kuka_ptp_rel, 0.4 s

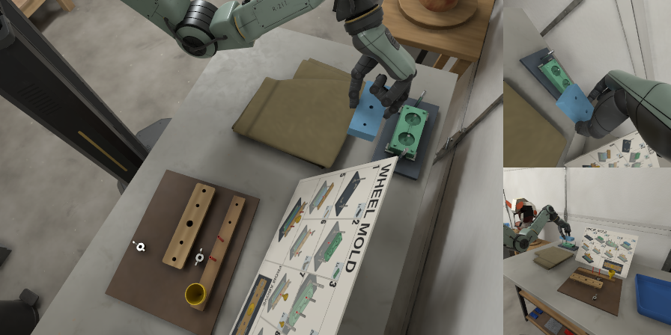R joints 46 39 86 -26 -89 -7, 486 -567 156, -37 -23 -90, 55 -83 -1, 31, tips 20 21 149, 20 90 150, 8 54 76, -14 51 68. Torso joints 588. Base. Camera 120 -783 714, 13 39 -91, 85 -52 -10

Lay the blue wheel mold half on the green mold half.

PTP_REL {A1 -2.11, A2 9.30, A3 -21.03, A4 -1.84, A5 9.06, A6 7.68}
GRIP(16.0)
